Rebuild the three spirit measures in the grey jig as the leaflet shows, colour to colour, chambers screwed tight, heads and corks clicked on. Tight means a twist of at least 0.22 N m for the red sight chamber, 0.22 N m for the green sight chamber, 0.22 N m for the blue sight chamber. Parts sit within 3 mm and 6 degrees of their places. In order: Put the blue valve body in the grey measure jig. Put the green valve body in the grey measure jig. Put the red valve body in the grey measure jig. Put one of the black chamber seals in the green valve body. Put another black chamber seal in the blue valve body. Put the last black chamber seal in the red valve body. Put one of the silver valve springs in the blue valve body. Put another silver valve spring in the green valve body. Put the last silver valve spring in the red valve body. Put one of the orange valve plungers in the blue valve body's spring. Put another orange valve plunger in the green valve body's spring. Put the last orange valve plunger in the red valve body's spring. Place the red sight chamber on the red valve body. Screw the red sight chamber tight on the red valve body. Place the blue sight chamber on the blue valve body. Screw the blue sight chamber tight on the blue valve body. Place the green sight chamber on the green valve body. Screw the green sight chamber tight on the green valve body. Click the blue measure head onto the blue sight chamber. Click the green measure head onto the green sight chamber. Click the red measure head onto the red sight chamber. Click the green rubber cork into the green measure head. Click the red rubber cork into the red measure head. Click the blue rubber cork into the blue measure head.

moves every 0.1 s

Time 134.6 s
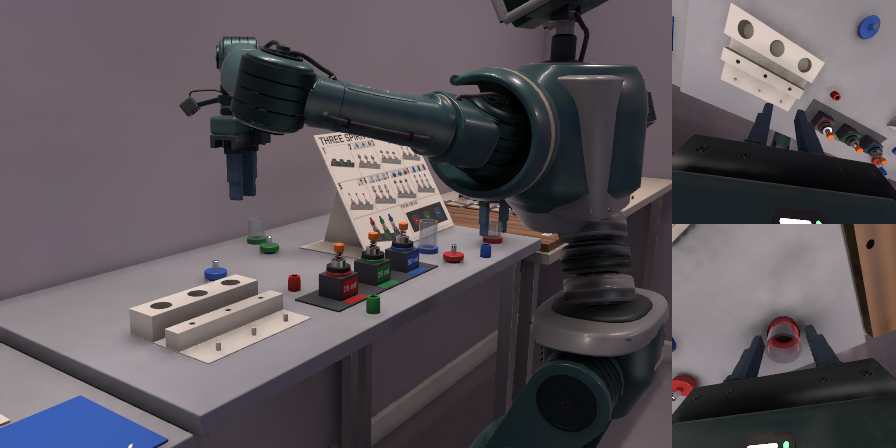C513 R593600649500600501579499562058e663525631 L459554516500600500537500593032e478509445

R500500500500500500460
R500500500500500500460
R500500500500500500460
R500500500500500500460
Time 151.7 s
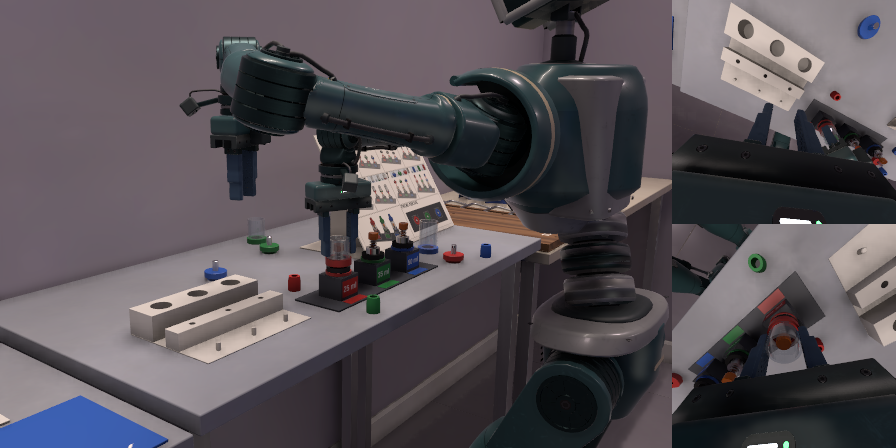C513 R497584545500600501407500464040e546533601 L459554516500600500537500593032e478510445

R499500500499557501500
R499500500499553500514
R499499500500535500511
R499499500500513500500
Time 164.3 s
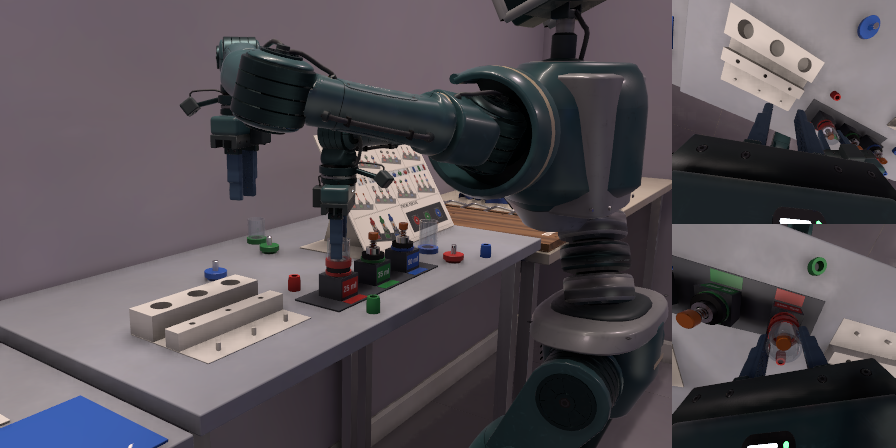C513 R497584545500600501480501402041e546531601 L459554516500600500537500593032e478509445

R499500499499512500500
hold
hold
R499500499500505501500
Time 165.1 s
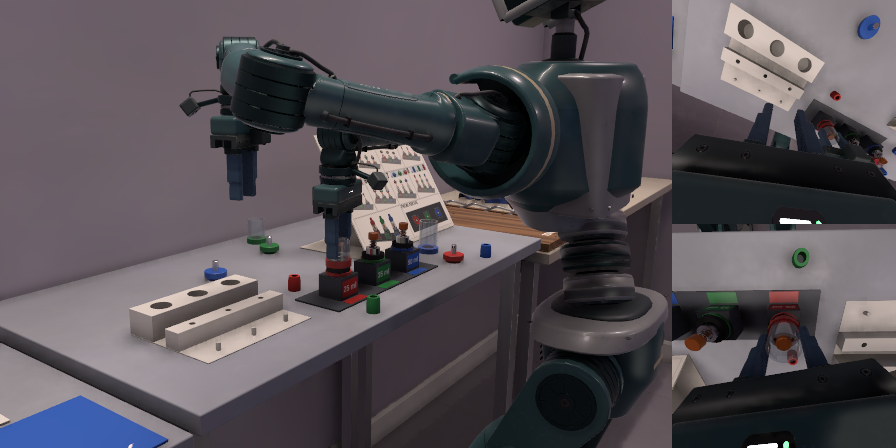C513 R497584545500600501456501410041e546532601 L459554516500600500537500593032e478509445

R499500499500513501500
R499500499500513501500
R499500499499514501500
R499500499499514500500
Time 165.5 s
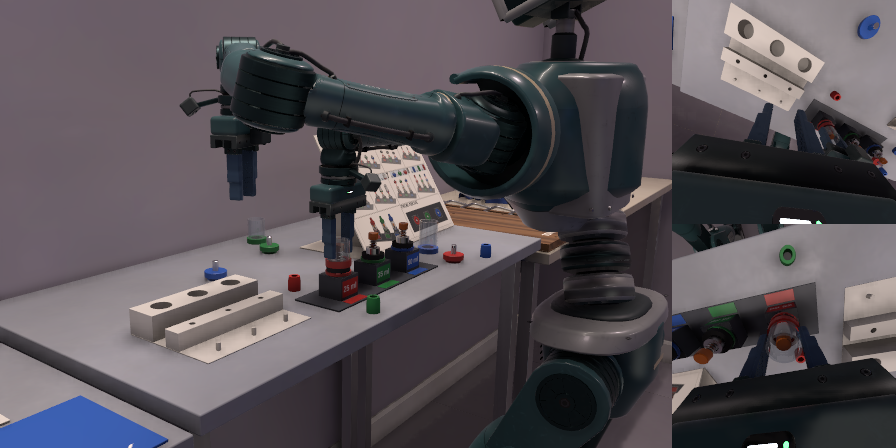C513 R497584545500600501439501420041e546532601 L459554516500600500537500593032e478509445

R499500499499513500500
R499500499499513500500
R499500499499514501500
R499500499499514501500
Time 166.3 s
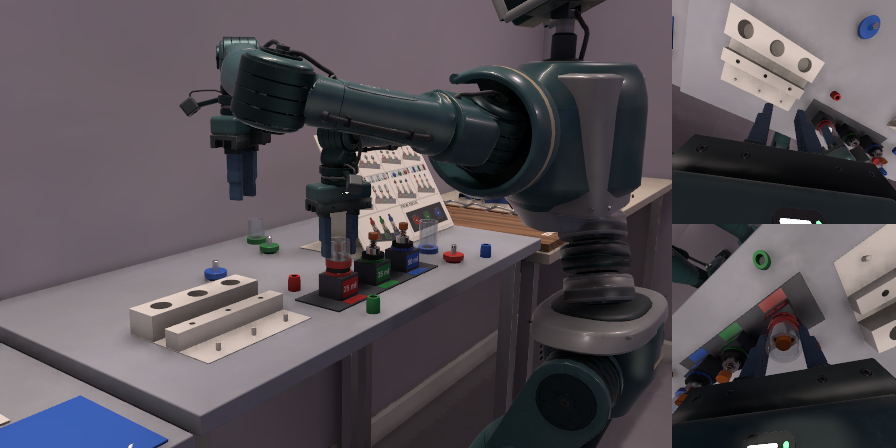C513 R497584545500600501414500450041e546533601 L459554516500600500537500593032e478509445

R499499499499513500500
R499499499499511500500
R500500500500500500500
hold
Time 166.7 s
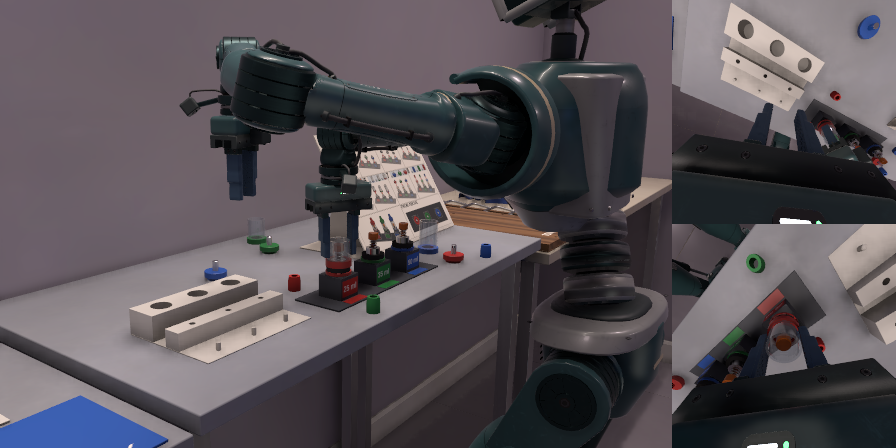C513 R497585545500600502410501456041e546533601 L459554516500600500537500593032e478509445

hold
hold
hold
R500500500500499500514
R500500500500499500513
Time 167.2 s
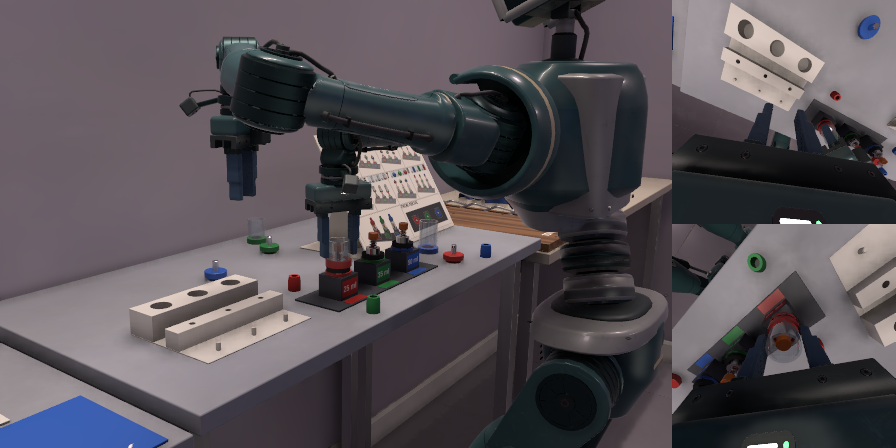C513 R497585545500600501411500455050e546533601 L459554516500600500537500593032e478509445

hold
hold
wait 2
R500494500
R500487500
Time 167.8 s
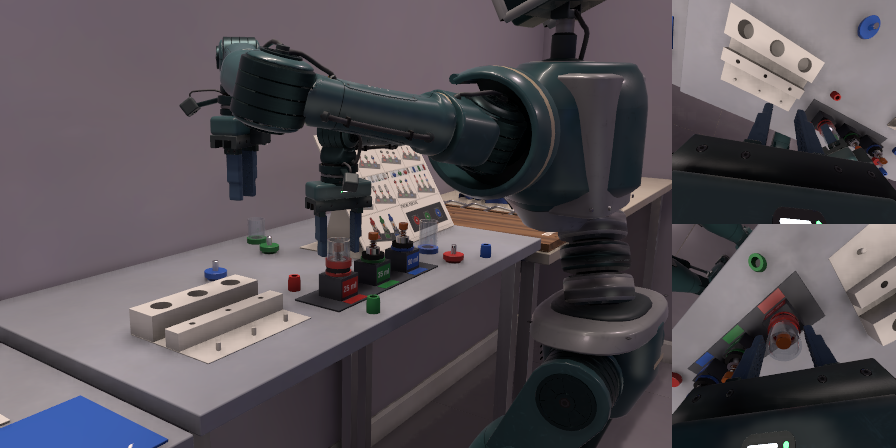C513 R497584545500600501411500455054e546532601 L459554516500600500537500593032e478509445

R500479500
R502475502500500500504
R509477514500496500500
R517482528500491500500
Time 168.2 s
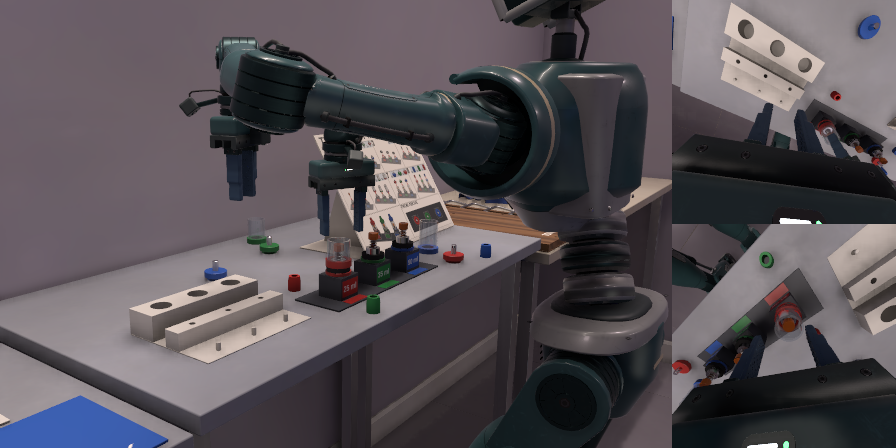C513 R500574548499600501413500451058e546528603 L459554516500600500537500593032e478509445

R522490535500486500500
R523497536500483500500
R524501536500482500500
R523502536500482499500
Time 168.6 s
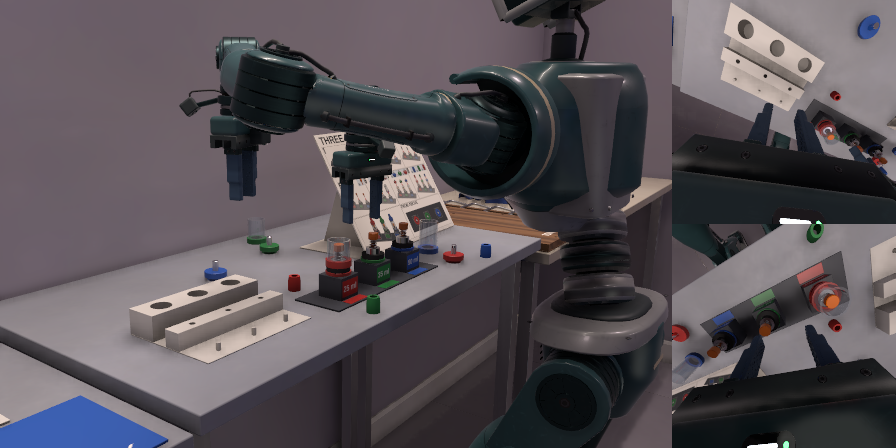C513 R510572563499600501427500432058e556527618 L459554516500600500537500593032e478509445

R524502536500482499500
R524503536500482499500
R524504536500482500500
R523504536500482500500
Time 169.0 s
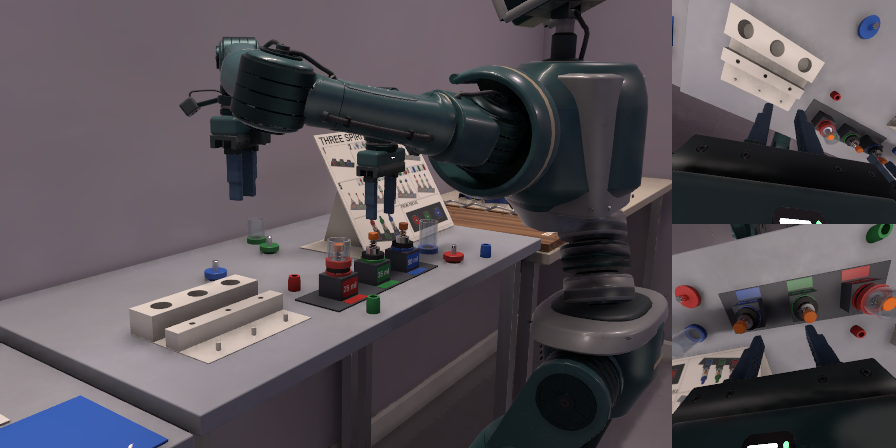C513 R520573578499600501447500415058e569528631 L459554516500600500537500593032e478509445

R523503536500483500500
R523503537501483499500
R523503536501482499500
R524503536500482499500
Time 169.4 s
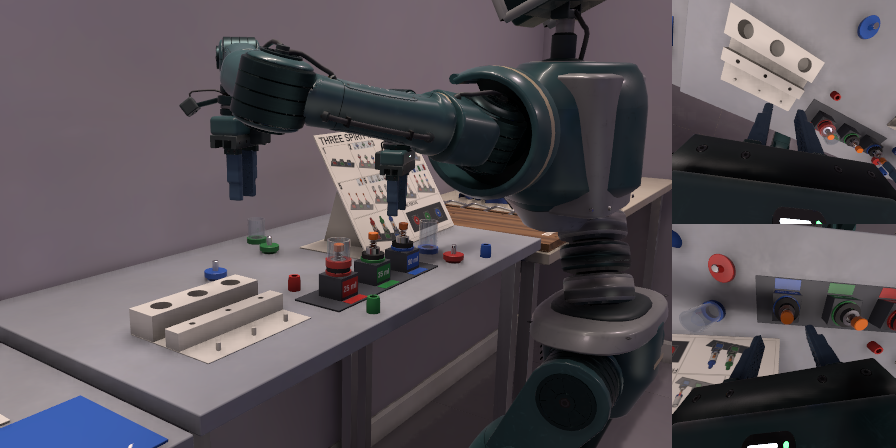C513 R529575593499600501471501404058e584529640 L459554516500600500537500593032e478509445

R524503536500482500500
R523504536500482500500
R523504536500482500500
R523504536500482499500
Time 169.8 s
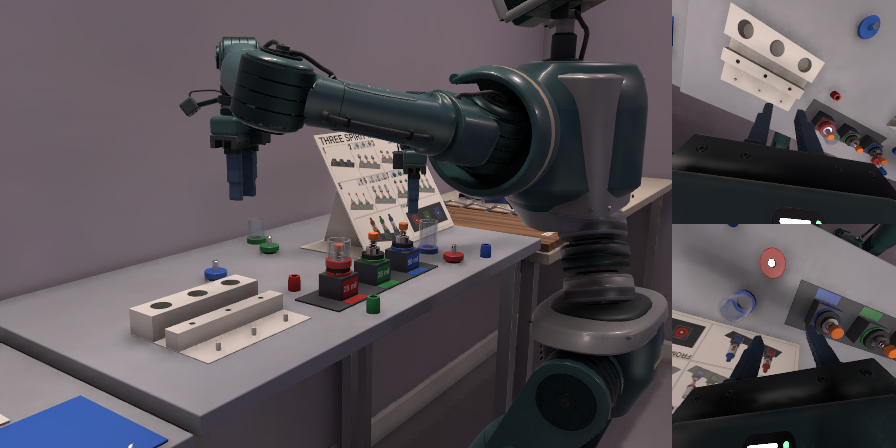C513 R539576608499600501496501400058e602530646 L459554516500600500537500593032e478509445

R523505535500483499500
R522507534500485500500
R518509528500491500500
R515509523501495500500
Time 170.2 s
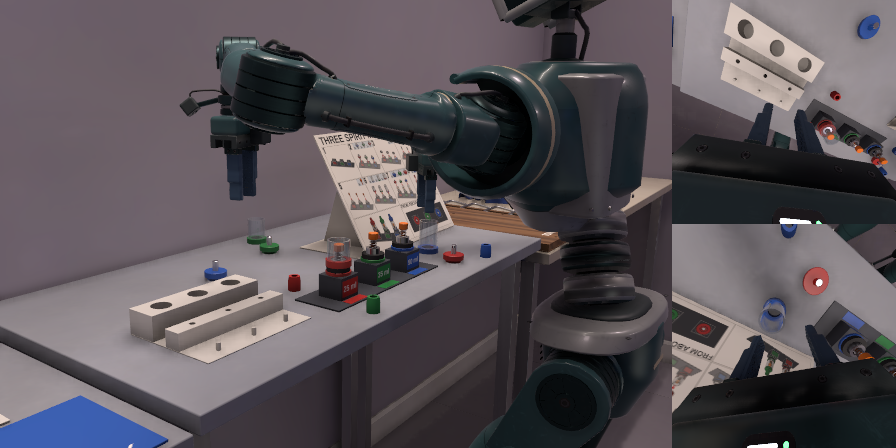C513 R548579621499600500513500401058e617530647 L459554516500600500537500593032e478509445

R510510515
R505509508
R502506504
hold
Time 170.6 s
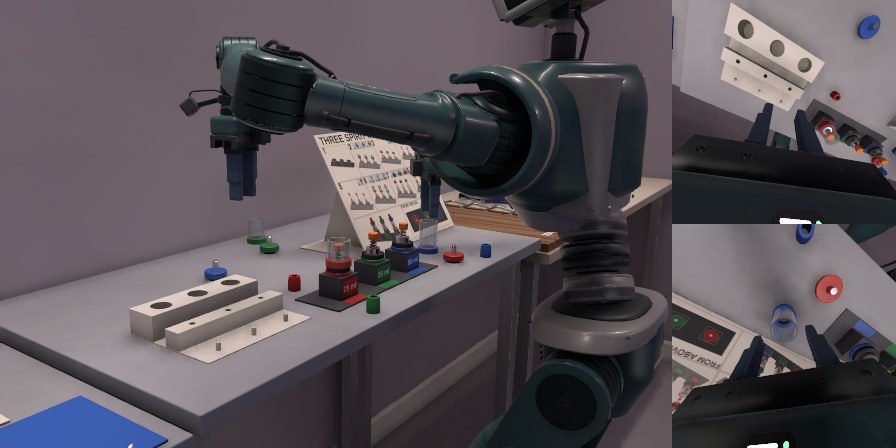C513 R550582625499600501515501401058e622531647 L459554516500600500537500593032e478509445

hold
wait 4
R500509500
R500517500
R500522499
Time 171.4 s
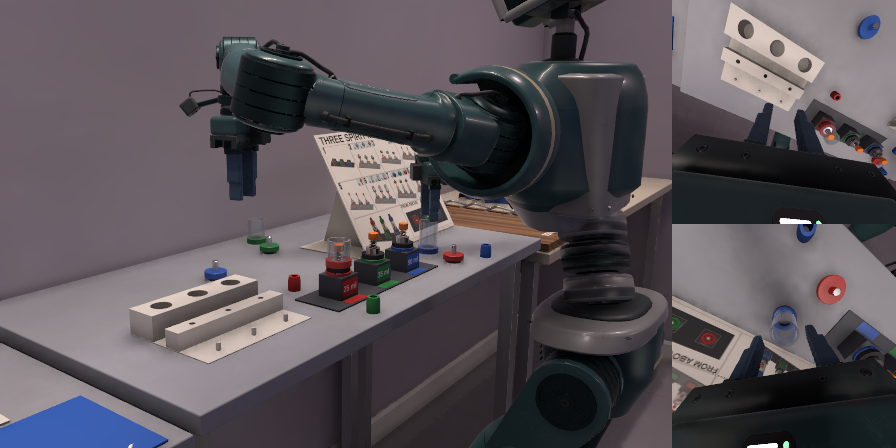C513 R550586625500600501515501401058e622532647 L459554516500600500537500593032e478509445

R500521500
R500517500
R500512500
R500506499
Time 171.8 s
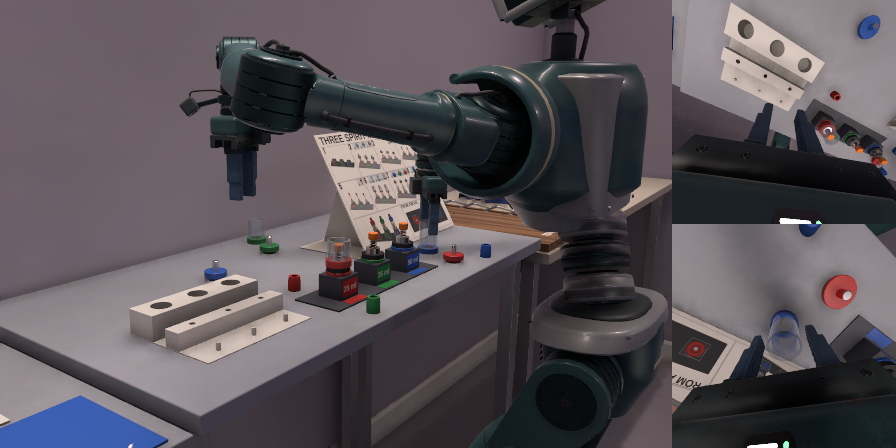C513 R550593625500600501515501401058e622535646 L459554516500600500537500593032e478509445

hold
hold
R500500500499500500460
R500500500499500500460
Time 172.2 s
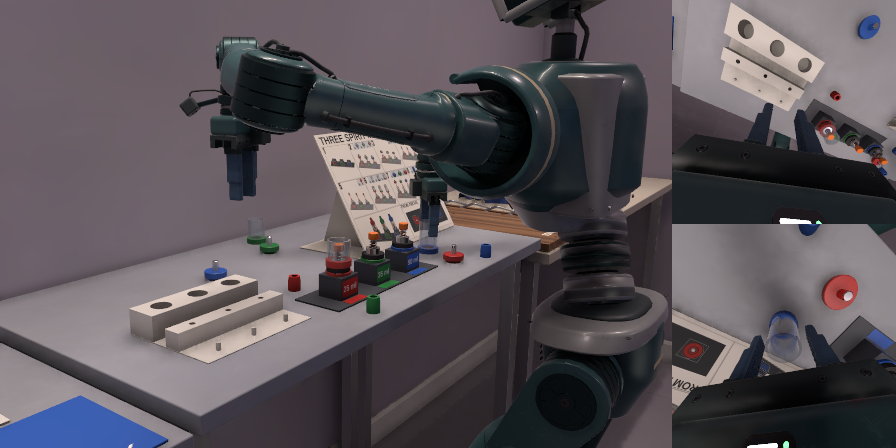C513 R550593625500600501515501401058e622535646 L459554516500600500537500593032e478509445

R500500501500500500460
R500500501500500500460
R500500500500500499460
hold
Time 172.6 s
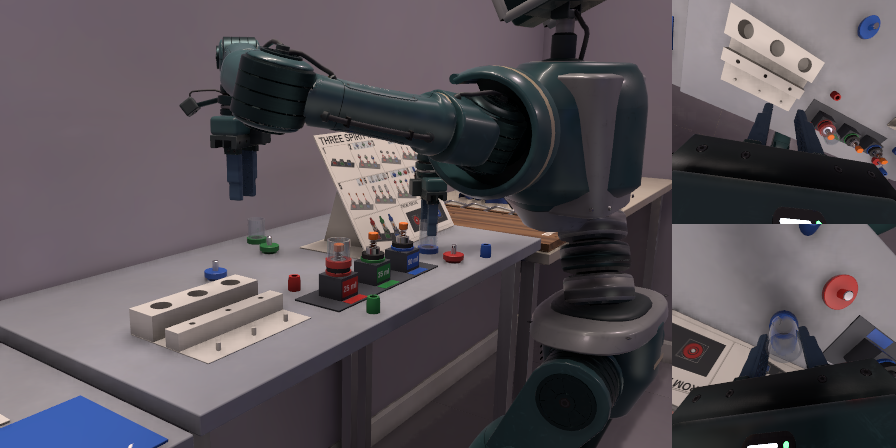C513 R550593625500600501515501401041e622535646 L459554516500600500537500593032e478509445

hold
hold
R500494500
R500488500
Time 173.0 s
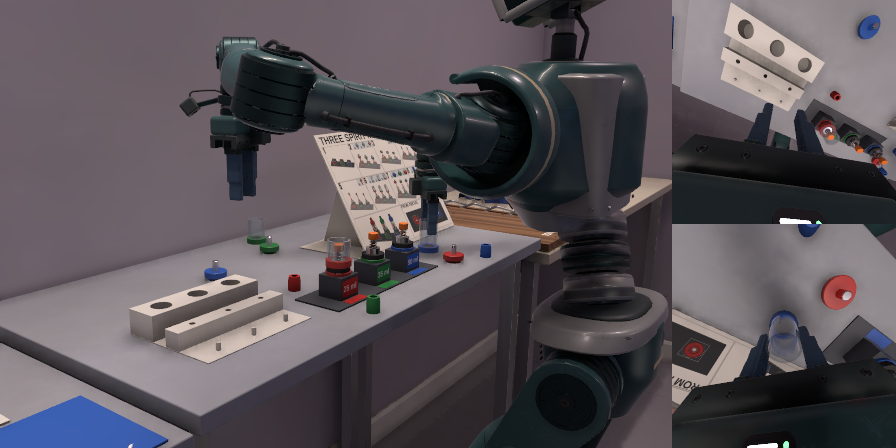C513 R550592625500600501515501401041e621535646 L459554516500600500537500593032e478509445

R499481499500498501500
R498477496500494500500e498489502
R496473491500489500500
R493471486500485500500
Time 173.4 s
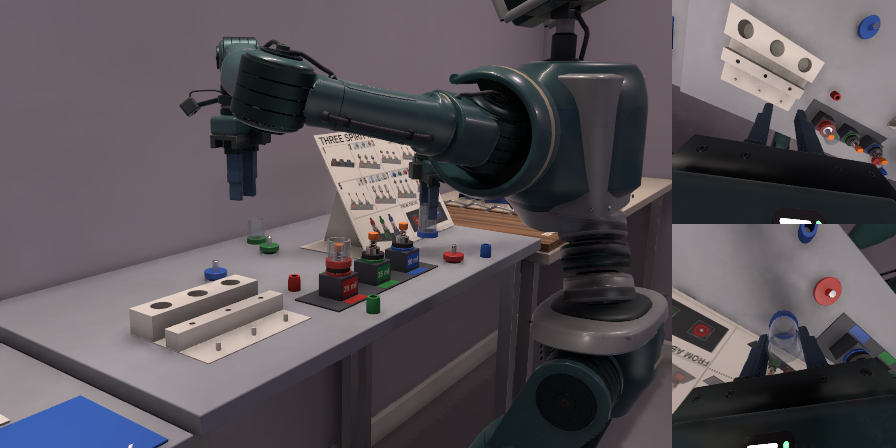C513 R549582622500600501525501403041e620531647 L459554516500600500537500593032e478509445

R490472481500483500500
R488475477500483499500
R486478474500482500500
R486482472500482500500
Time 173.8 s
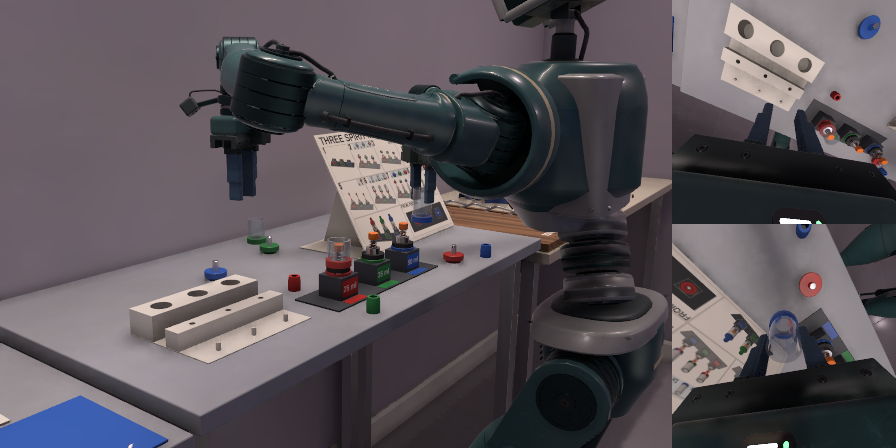C513 R544572612500600501549501413041e610528647 L459554516500600500537500593032e478509445

R485484471500483500500
R485486471500483500500
R484487470500483500500
R485488470499483500500
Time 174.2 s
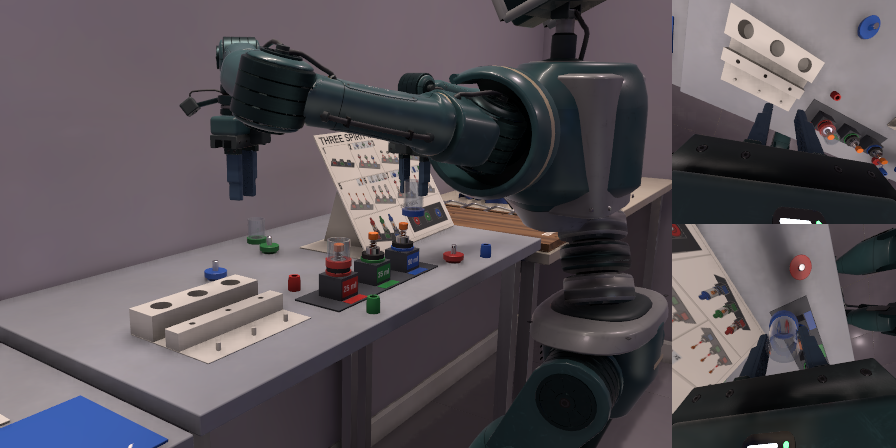C513 R537566600500600501569501428041e597526645 L459554516500600500537500593032e478509445

R485490471499484500500
R486493473500487500500
R489499478500492500500
R492503484e485498494
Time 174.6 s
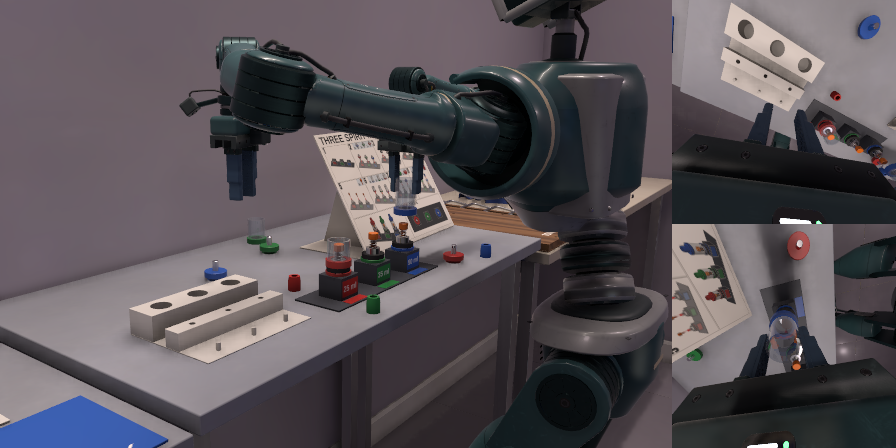C513 R532564590500600501580501439041e585524641 L459554516500600500537500593032e478509445

R496505492
R498503497
R500502500
hold
hold
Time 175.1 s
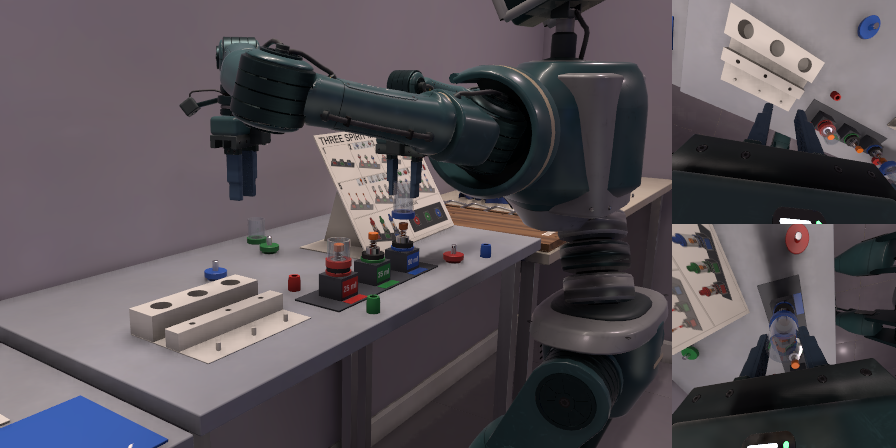C513 R531565588500600501580501440041e583524640 L459554516500600500537500593032e478509445

R500500500
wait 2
R500501500
R500503500
R501505500
R501506500
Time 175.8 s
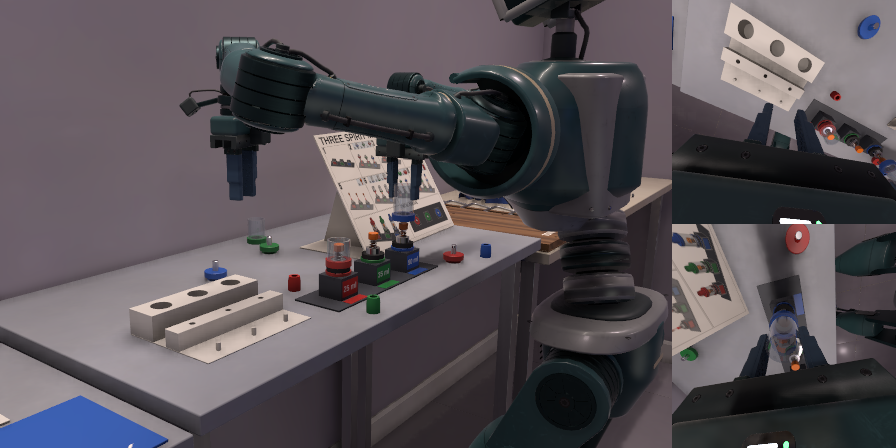C513 R531567588500600501580501440041e583525640 L459554516500600500537500593032e478509445

R500506500
R500506500
R500506500
R500506500
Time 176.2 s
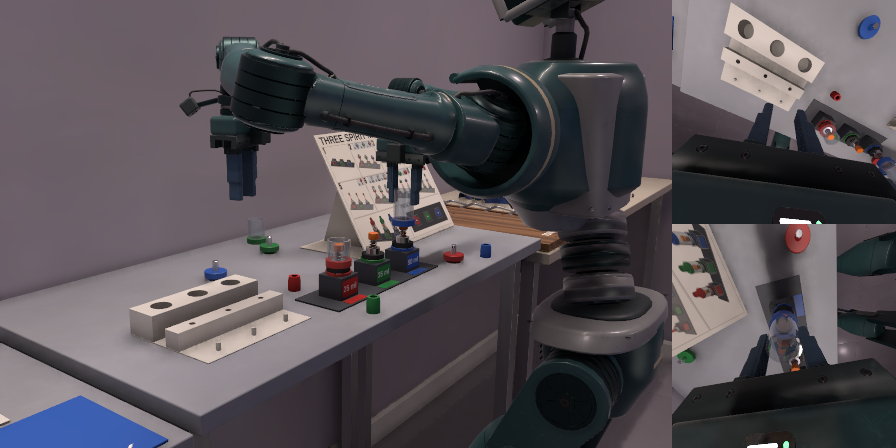C513 R531569588500600501580501440041e583526640 L459554516500600500537500593032e478509445

R500506500
R500506500
R500506500
R500506500
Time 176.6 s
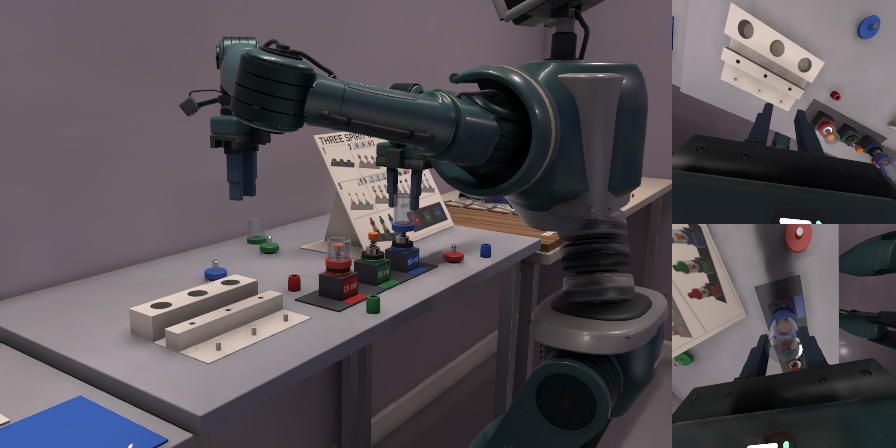C513 R531572588500600501580500440041e584528640 L459554516500600500537500593032e478509445

R500506500
R500506500
R500505500
R500505500
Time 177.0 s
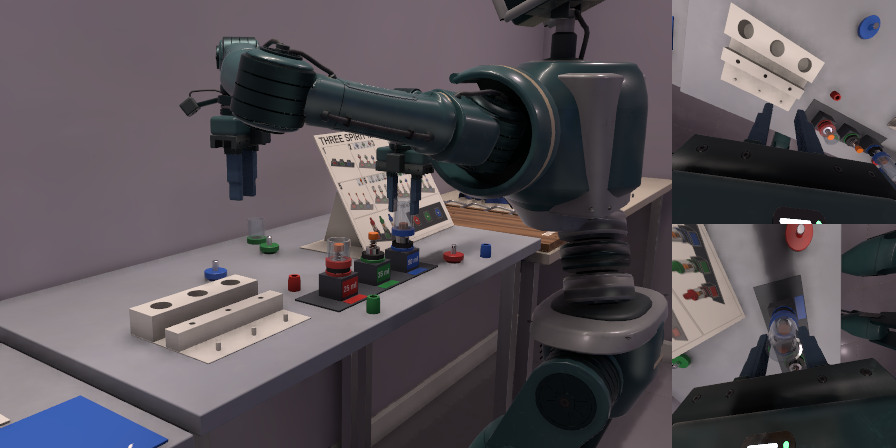C513 R531574588500600501580501440041e584529640 L459554516500600500537500593032e478509445

R500506500
R500506500
R500506500
R500504500
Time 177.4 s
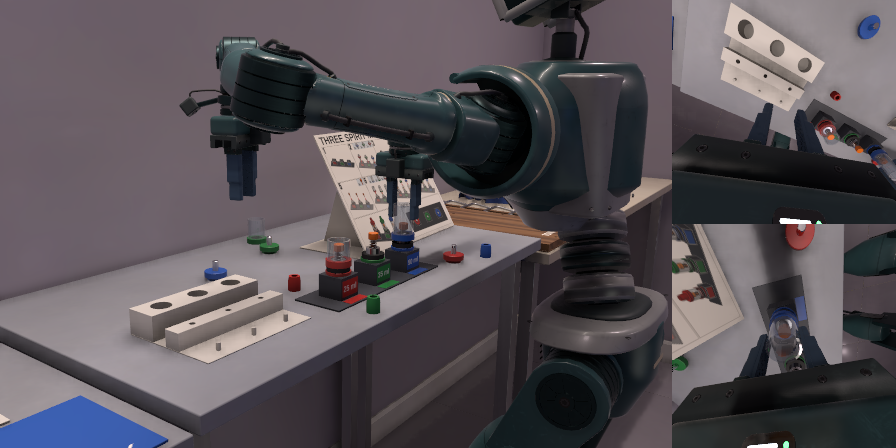C513 R531577588500600501580501440041e584530640 L459554516500600500537500593032e478509445

hold
hold
R500501500500520500500
R500501500500540500500
R500501500500550500500
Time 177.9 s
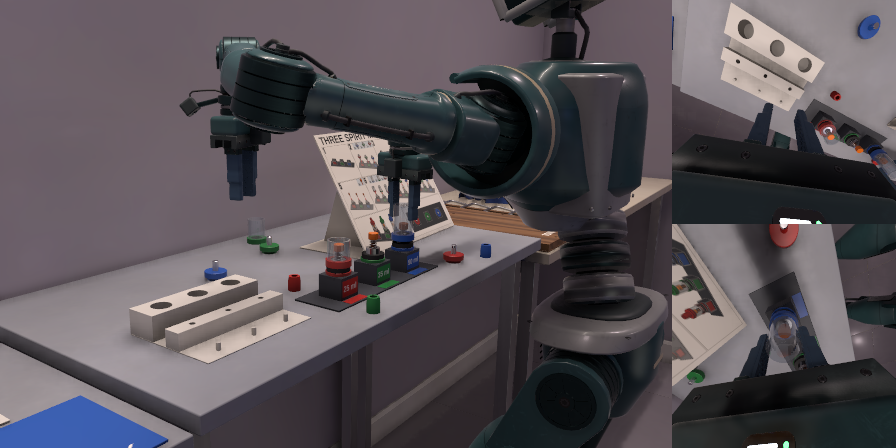C513 R531577588500600501567501426041e584531640 L459554516500600500537500593032e478509445

R500501500500551500500
R500501500500552500500
R500501500500551500500
R500501500500551500500e500500500
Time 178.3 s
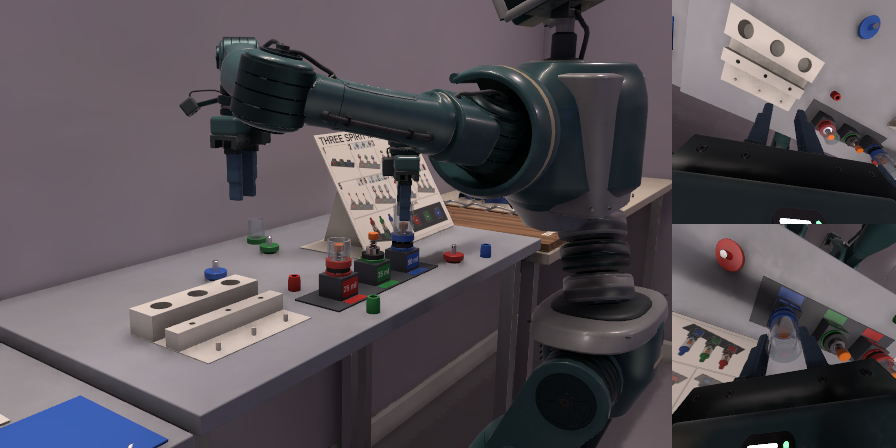C513 R531577588499600501492500400041e584532640 L459554516500600500537500593032e478509445

R500501500500551499500
R500501500500551499500
R501501500500551500500
R501501500500552500500
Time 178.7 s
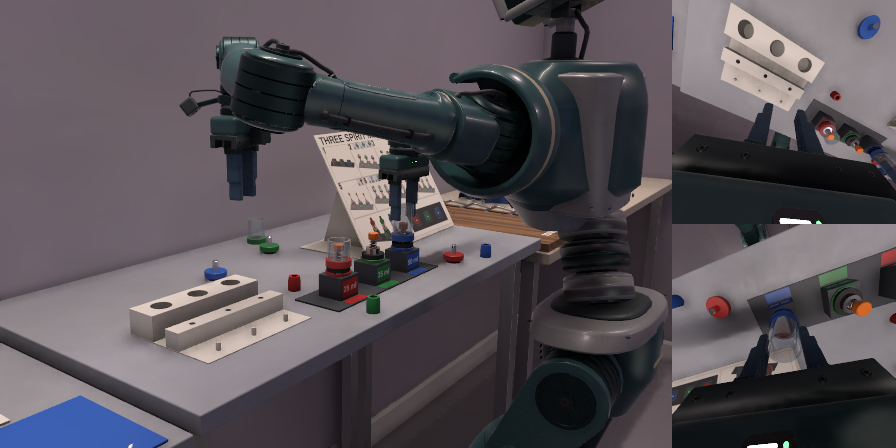C513 R531577588499600501427500432041e584532640 L459554516500600500537500593032e478509445

R500501500500551499500
R500501500500551499500
R500501500500550500500e500500500
R501501500500550500500
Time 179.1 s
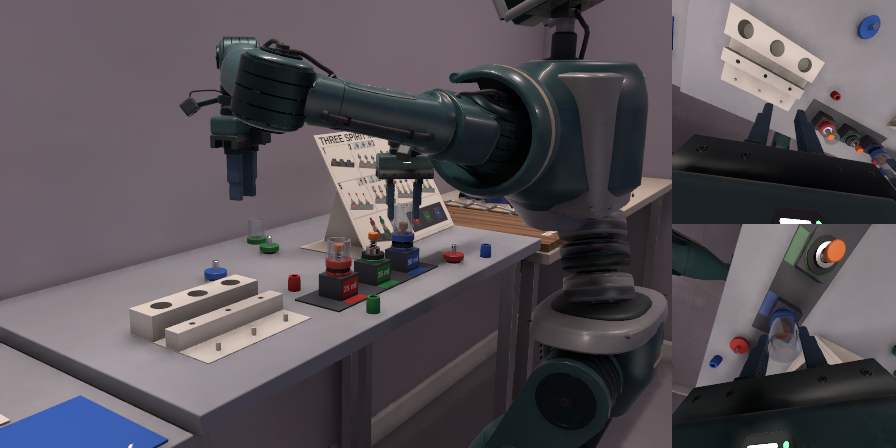C513 R531577588499600501400499498041e584533640 L459554516500600500537500593032e478509445

R500501500500548500514
R500501500500531500510
R500501500500512500500
hold
